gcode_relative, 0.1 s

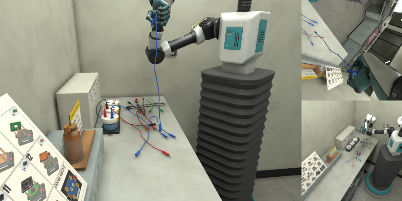R 456 -184 522, 89 19 -40, -36 84 -40, 1, tips 17 34 107, 19 54 109, 6 46 62, -10 43 56, -22 42 51. Base. Camera 1150 514 512, -66 -68 -33, -72 70 0

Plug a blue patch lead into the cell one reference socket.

G91 G1 X0.0 Y0.0 Z0.0 A0.0 B0.0 C0.0 S0.0
M100 (base) -2.9 -4.4 -3.2
